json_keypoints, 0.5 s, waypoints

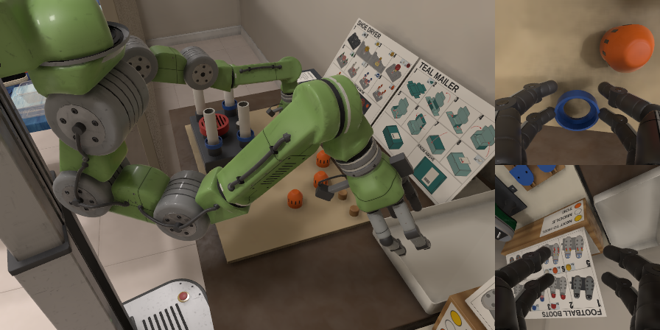R 447 -492 366, 44 -36 -82, 62 78 0, 60, tips 18 -38 147, 18 38 147, -18 38 147, -18 -38 147. L 683 184 49, 8 0 -100, 7 100 0, 46, tips 18 31 146, 18 -31 147, -18 -35 147, -18 34 147. Base. Camera 64 -731 839, 33 69 -65, 88 -47 -6
{"right": {"points": [394.5, -448.8, 465.0, 422.4, -523.0, 366.5, 472.4, -460.6, 366.1], "thumb": [18.4, -38.1, 146.8], "index": [18.4, 37.8, 146.5], "middle": [-18.4, 37.8, 146.5], "ring": [-18.4, -37.9, 146.5]}, "left": {"points": [673.3, 184.4, 168.3, 685.7, 217.2, 48.9, 681.2, 151.3, 48.6], "thumb": [18.1, 31.1, 146.5], "index": [18.4, -31.1, 146.7], "middle": [-18.4, -34.6, 147.1], "ring": [-18.4, 34.4, 147.2]}, "base": [0.0, 0.0, 0.000]}

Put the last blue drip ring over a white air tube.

{"right": {"points": [394.6, -449.0, 465.0, 422.4, -523.2, 366.4, 472.5, -460.6, 366.0], "thumb": [18.4, -38.4, 146.9], "index": [18.4, 38.2, 146.6], "middle": [-18.4, 38.2, 146.5], "ring": [-18.4, -38.2, 146.6]}, "left": {"points": [650.7, 225.0, 291.5, 665.2, 256.7, 172.0, 657.1, 191.3, 171.9], "thumb": [17.9, 31.0, 146.5], "index": [18.4, -30.9, 146.8], "middle": [-18.4, -17.1, 143.6], "ring": [-18.4, 17.7, 143.1]}}
